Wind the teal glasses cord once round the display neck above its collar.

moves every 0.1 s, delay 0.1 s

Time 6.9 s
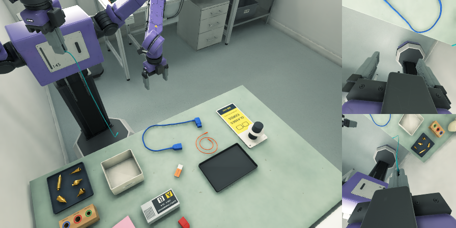C552 R418593381500600500478500402005e344573401 L482672432500600500421500439094e477595513

hold
R500499500
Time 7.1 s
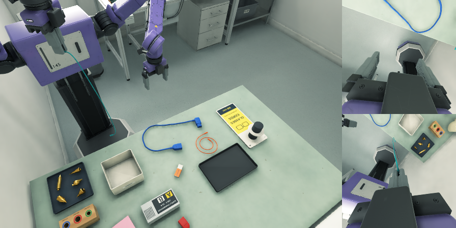C552 R418593381500600500478500402005e344573401 L482672432500600500421500439094e477595513

hold
hold
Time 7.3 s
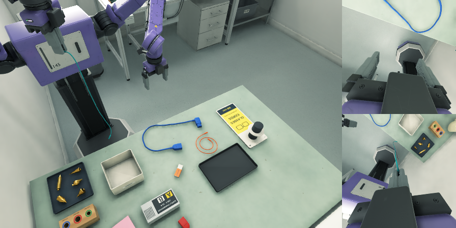C552 R418593381500600500478500402005e344573400 L482672432500600500421500439094e477595513

hold
hold
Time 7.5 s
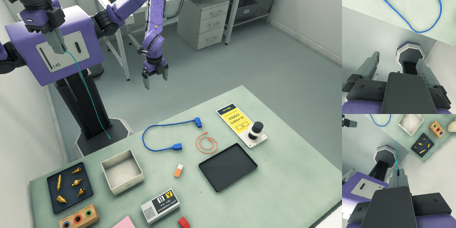C552 R418592381500600500478500402005e344573401 L482672432500600500421500439094e477595513

hold
hold
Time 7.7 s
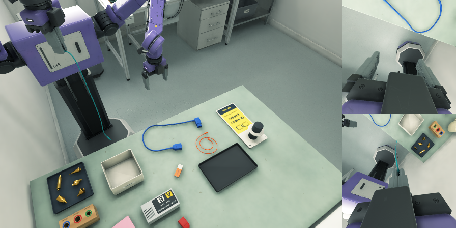C552 R418592381500600500478500402005e344573401 L482672432500600500421500439094e477595513

hold
hold
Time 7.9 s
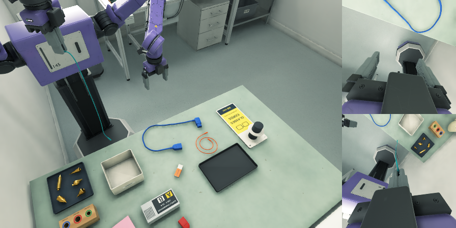C552 R418592381500600500478500402005e344573401 L482672432500600500421500439094e477595513

hold
hold
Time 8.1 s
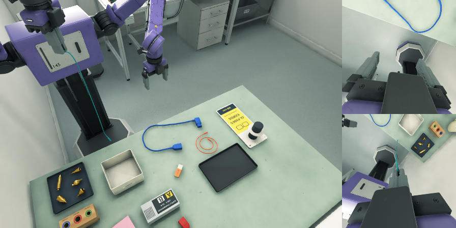C552 R418592381500600500478500402005e344573401 L482672432500600500421500439094e477595513

hold
hold
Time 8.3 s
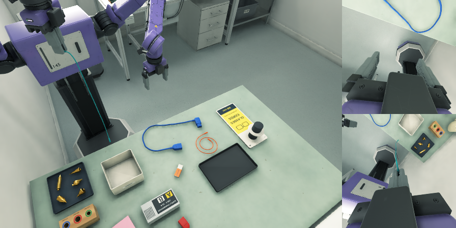C552 R418592381500600500478500402005e344573401 L482672432500600500421500439094e477595513

hold
hold
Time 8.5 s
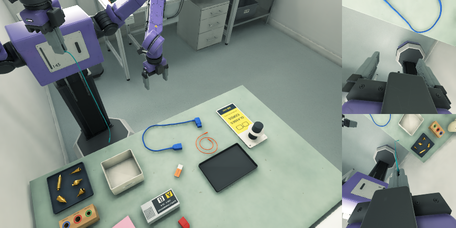C552 R418592381500600500478500402005e344573401 L482672432500600500421500439094e477595513

hold
hold
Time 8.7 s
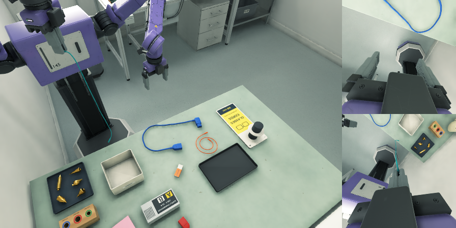C552 R418592381500600500478500402005e344573401 L482672432500600500421500439094e477595513

hold
hold
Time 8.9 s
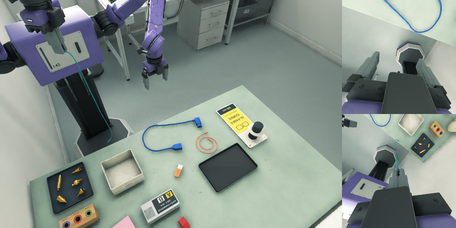C552 R418592381500600500478500402005e344573401 L482672432500600500421500439094e477595513

hold
hold
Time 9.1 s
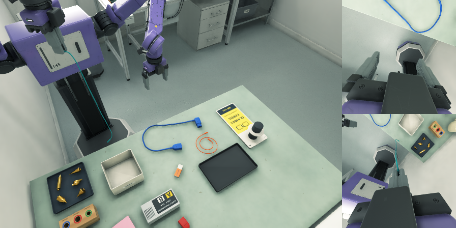C552 R418592381500600500478500402005e344573401 L482672432500600500421500439094e477595513

hold
hold
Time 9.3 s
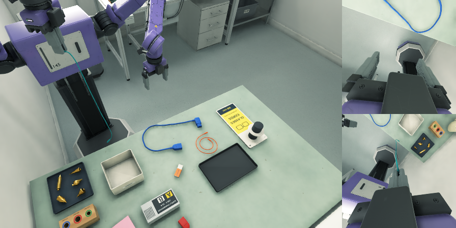C552 R418592381500600500478500402005e344573401 L482672432500600500421500439094e477595513

hold
hold
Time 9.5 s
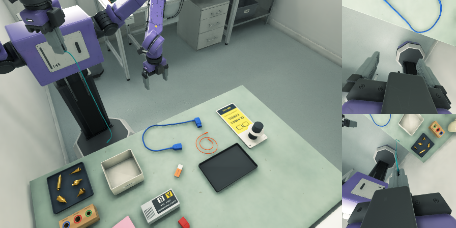C552 R418592381500600500478500402005e344573401 L482672432500600500421500439094e477595513

hold
hold
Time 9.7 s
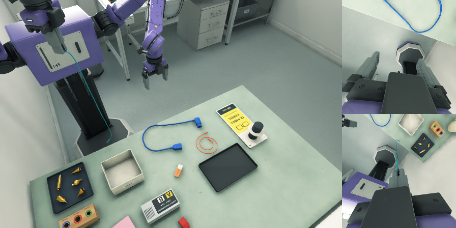C552 R418592381500600500478500402005e344573401 L482672432500600500421500439094e477595513

hold
hold
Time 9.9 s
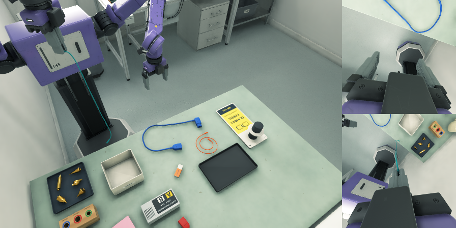C552 R418592381500600500478500402005e344573401 L482672432500600500421500439094e477595513

hold
hold
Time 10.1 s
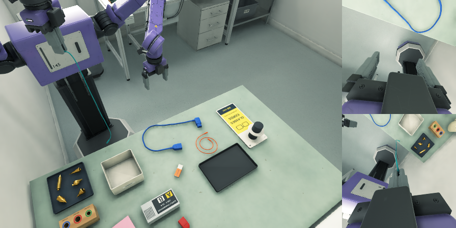C552 R418592381500600500478500402005e344573401 L482672432500600500421500439094e477595513

B503500505
B509500513
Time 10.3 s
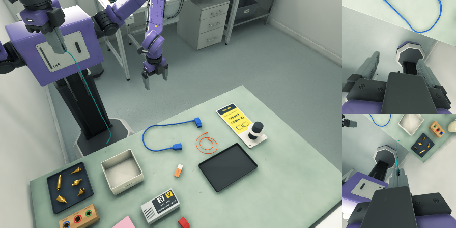C552 R418592381500600500478500402005e344573401 L482672432500600500421500439094e477595513

B516500523
B523501532
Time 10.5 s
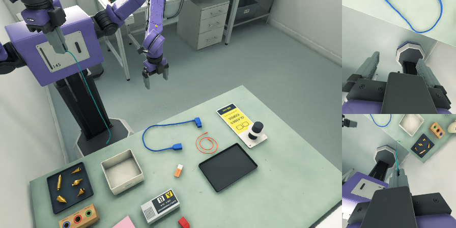C552 R419592381500600500479500402005e346573399 L483672433500600500421500438094e477595513

R504502499 L503502499 B529501542
L502501500 B535502550
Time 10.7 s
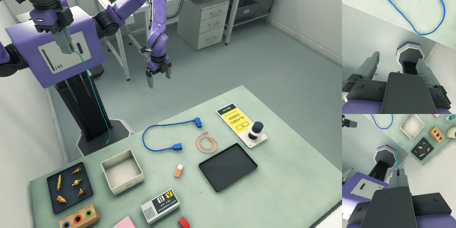C552 R426592381500600500484500401005e352573396 L487672435500600500424500435094e478595515

B540502557
B546503565
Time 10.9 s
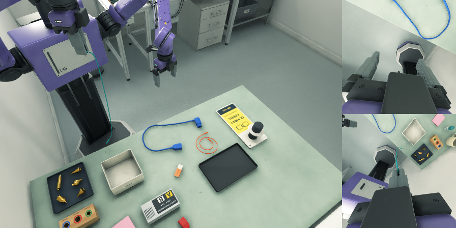C552 R437593380500600500490500400005e362573390 L495672438500600500429500430094e480595518

R502500500 L501500501 B550503570
B554504576
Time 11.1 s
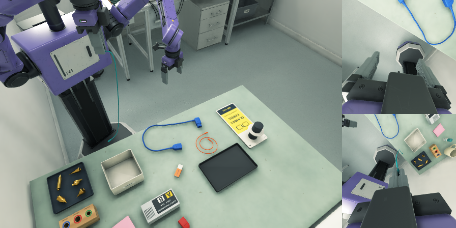C552 R452592381500600500499500400005e376573384 L503672444500600500435500424094e482595522

L502501501 B557504580
B559505584
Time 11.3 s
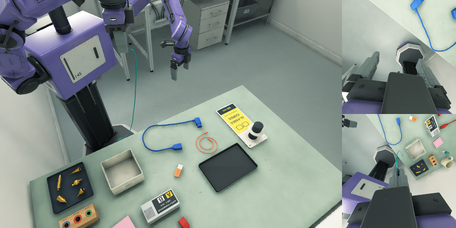C552 R469593383500600500510500400005e393573379 L514672452500600500444500417094e483595527

B560505586
B561505587
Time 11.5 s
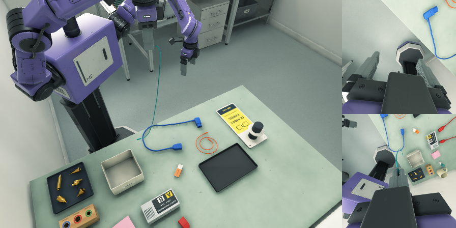C552 R488593388500600500522500402005e413573375 L524672461500600500454500411094e484595533

L499500502 B562505586
B561505586
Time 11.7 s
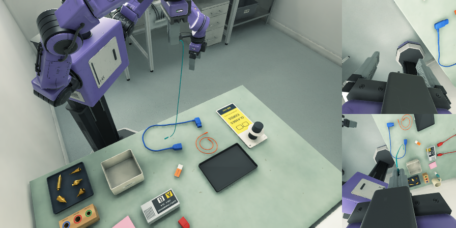C552 R510593398500600500537500407005e444573373 L535672476500600500468500405094e485595542

R500500501 B559505584
B557505580
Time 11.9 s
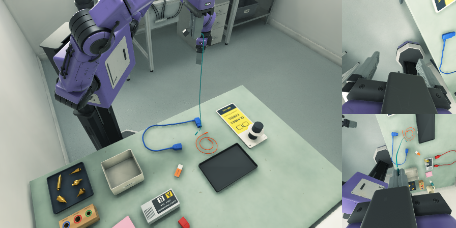C552 R528593408500600500548500412005e464573375 L542672489500600500480500402094e484595548

B554504576
L499499500 B550504570
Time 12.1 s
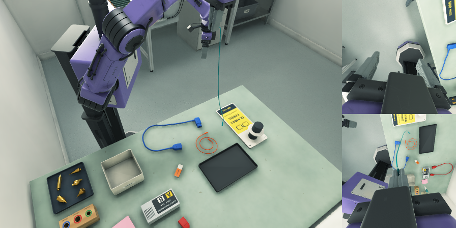C552 R542593420500600500558500418005e483573379 L547672501500600500492500400094e483595553

B545503564
B541503557
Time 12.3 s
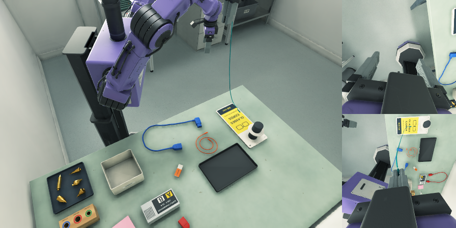C552 R551593428500600500564500423005e490573382 L550672510500600500499500400094e483595555

R498499499 B536502549
L499500499 B530502541
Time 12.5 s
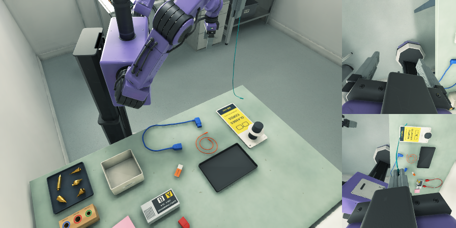C552 R560593438500600500570500429005e504573387 L552672519500600500508500400094e481595559

B523502532
B516501523
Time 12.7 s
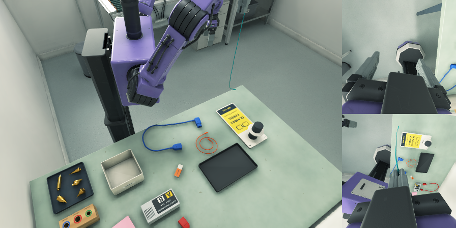C552 R568593448500600500575500434005e517573393 L554672528500600500515500401094e480595563

B509501513
R498499497 L499498498
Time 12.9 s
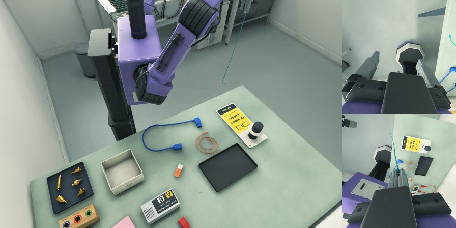C552 R570593451500600500577500436005e519573394 L555672531500600500518500402094e480595563

R498499497
hold
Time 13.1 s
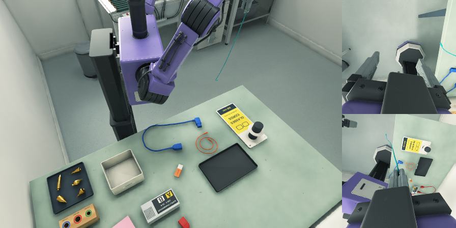C552 R571593452500600500577500436005e520573394 L555672532500600500518500402094e480595563

hold
hold
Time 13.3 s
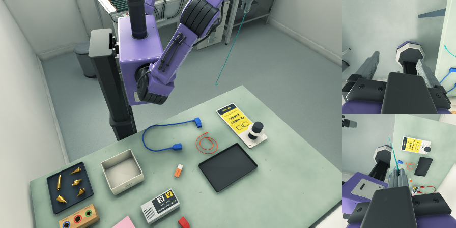C552 R570592451500600500577500436005e520573394 L555672531500600500518500402094e480595563

hold
hold
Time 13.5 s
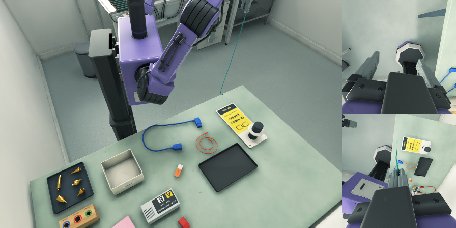C552 R570593451500600500577500436005e520573394 L554672531500600500518500402094e480595563

hold
B500500500
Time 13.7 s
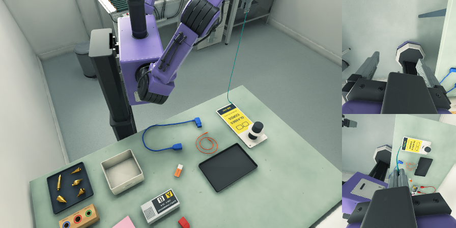C552 R571593452500600500577500436005e520573394 L554672532500600500518500402094e480595563

hold
hold
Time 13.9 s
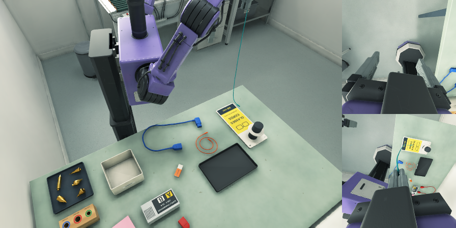C552 R570593452500600500577500436005e520573394 L554672532500600500518500402094e480595563

hold
hold
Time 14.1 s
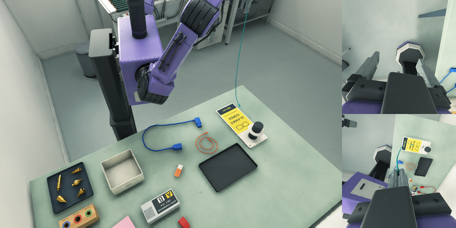C552 R571593452500600500577500436005e520573394 L554672532500600500518500402094e480595563

hold
hold
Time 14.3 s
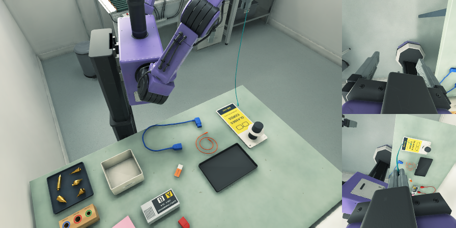C552 R571593452500600500577500436005e520573394 L554672532500600500518500402094e480595563

hold
hold
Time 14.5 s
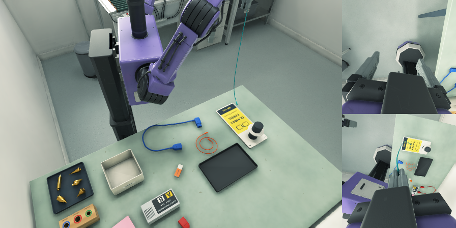C552 R571593452500600500577500436005e520573394 L554672532500600500518500402094e480595563

hold
hold
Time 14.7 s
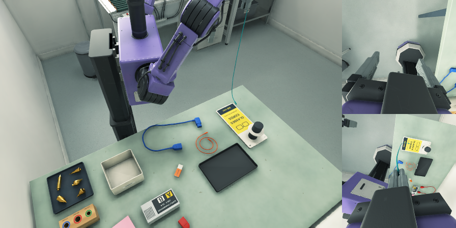C552 R571593452500600500577500436005e520573394 L554672532500600500518500402094e480595563

hold
hold
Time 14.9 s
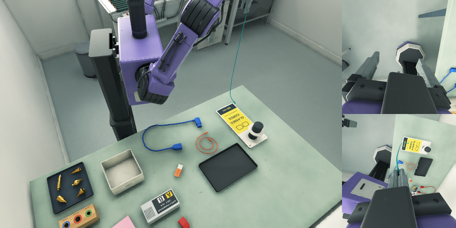C552 R571593452500600500577500436005e520573394 L554672532500600500518500402094e480595563

hold
hold
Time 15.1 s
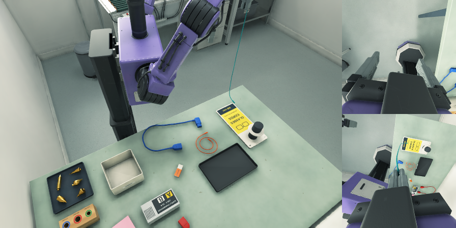C552 R571593452500600500577500436005e520573394 L554672532500600500518500402094e480595563

hold
hold
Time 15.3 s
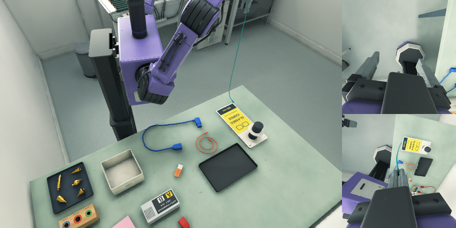C552 R571593452500600500577500436005e520573394 L554672532500600500518500402094e480595563

hold
hold
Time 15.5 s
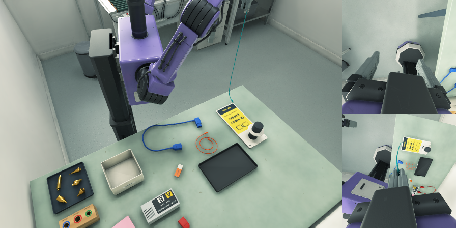C552 R571593452500600500577500436005e520573394 L554672532500600500518500402094e480595563

hold
hold
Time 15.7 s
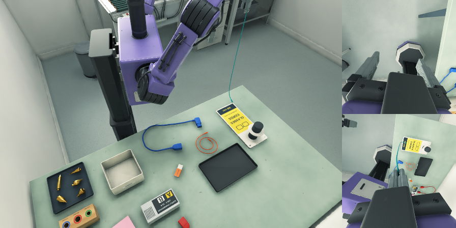C552 R571593452500600500577500436005e520573394 L554672532500600500518500402094e480595563

hold
hold
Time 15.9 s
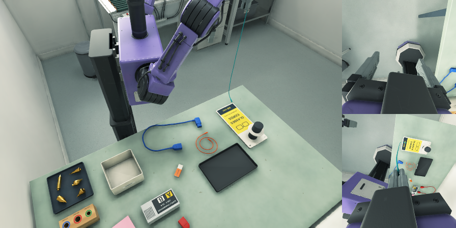C552 R571593452500600500577500436005e520573394 L554672532500600500518500402094e480595563

hold
hold
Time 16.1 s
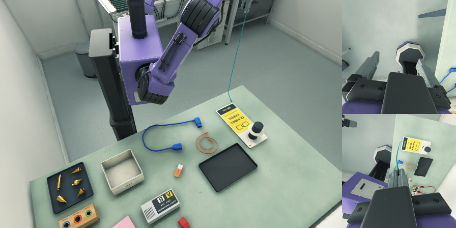C552 R571593452500600500577500436005e520573394 L554672532500600500518500402094e480595563

hold
hold
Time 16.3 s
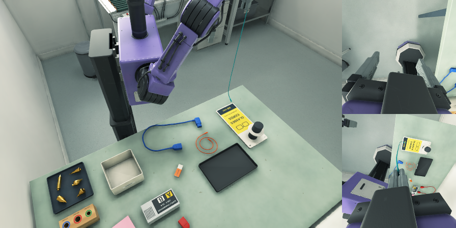C552 R571593452500600500577500436005e520573394 L554672532500600500518500402094e480595563

hold
hold
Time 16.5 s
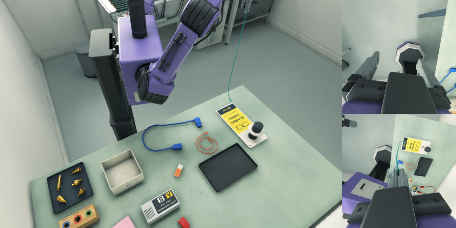C552 R571593452500600500577500436005e520573394 L554672532500600500518500402094e480595563

hold
hold
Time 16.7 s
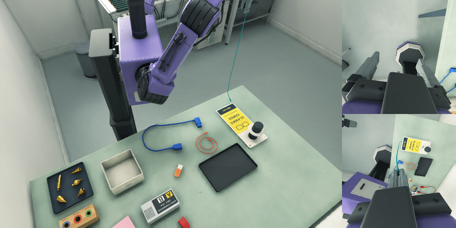C552 R571593452500600500577500436005e520573394 L554672532500600500518500402094e480595563

hold
hold
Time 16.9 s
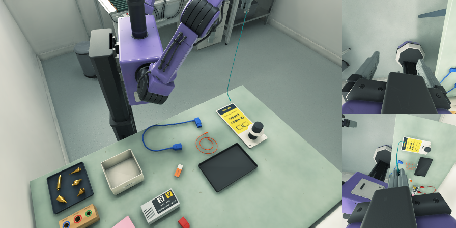C552 R571593452500600500577500436005e520573394 L554672532500600500518500402094e480595563

hold
hold
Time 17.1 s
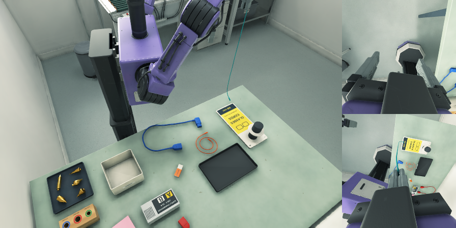C552 R571593452500600500577500436005e520573394 L554672532500600500518500402094e480595563

hold
hold
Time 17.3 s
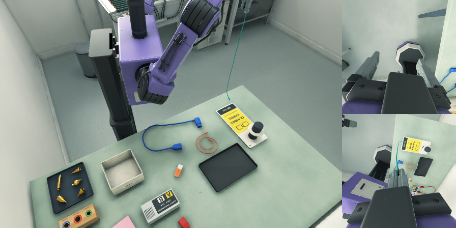C552 R571593452500600500577500436005e520573394 L554672532500600500518500402094e480595563

hold
hold
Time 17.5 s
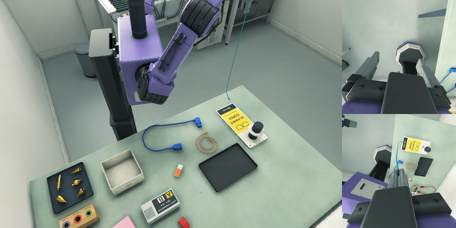C552 R571593452500600500577500436005e520573394 L554672532500600500518500402094e480595563

hold
hold
